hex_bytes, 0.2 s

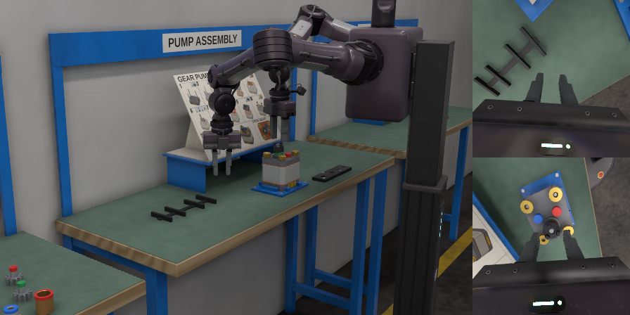R 142 414 1838, 0 100 0, 59 0 -81, 40. L -41 483 1669, 0 100 0, 99 0 13, 26. Base. Camera 1444, 0 26 97, 100 -1 0

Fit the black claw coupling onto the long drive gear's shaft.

80580B66B800800800A2C800800800800800800C27800800800
